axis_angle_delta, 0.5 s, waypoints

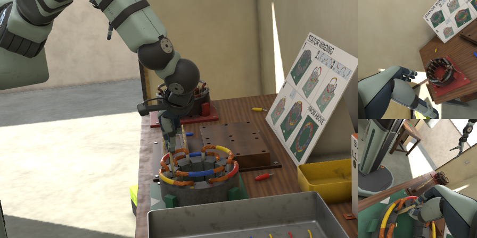R 315 -430 145, -1 0 -100, 9 100 0, 1, tips 13 29 104, 13 48 105, 6 36 61, -8 34 54. L 424 234 298, 1 0 -100, -100 0 -1, 81, tips 13 10 103, 18 -89 104, 3 -89 105, -11 -90 102. Base. Camera -48 -1507 574, 32 89 -31, 92 -37 -10

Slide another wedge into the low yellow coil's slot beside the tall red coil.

right position: 0.0 -0.1 -0.5; rotation: 0.51 -0.25 -0.83 0.4; gripper: 0.0; thumb: 0.0 0.1 0.0; index: 0.0 -0.2 0.0; middle: 0.0 0.1 0.1; ring: 0.0 0.0 0.0
left position: 0.0 0.0 0.0; rotation: -0.26 0.96 -0.01 0.5
base: 0.0 0.0 0.0
